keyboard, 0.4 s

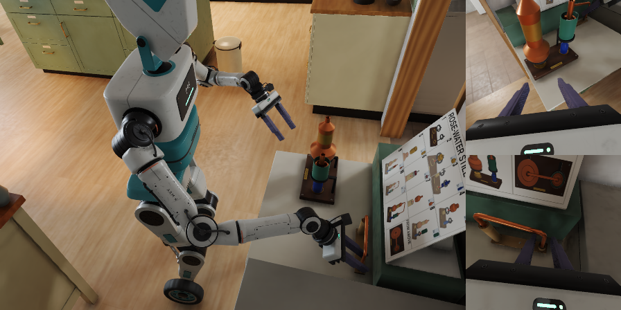R 328 997 510, 69 71 -14, -21 1 -98, 38. L 150 915 1052, 54 72 -43, -62 0 -78, 76. Base. Camera 1050, -6 70 71, 100 8 0

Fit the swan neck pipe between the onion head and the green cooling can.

R> d1 x38
